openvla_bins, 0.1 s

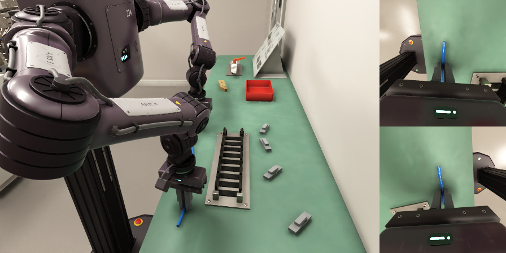R -11 208 667, 6 87 49, -94 -12 33, 7. L 36 -1 1029, 6 87 49, 96 9 -28, 7. Base. Camera 524, -6 -87 -49

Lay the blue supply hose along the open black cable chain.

130 121 123 128 128 128 0 131 120 122 128 129 128 0 128 128 128
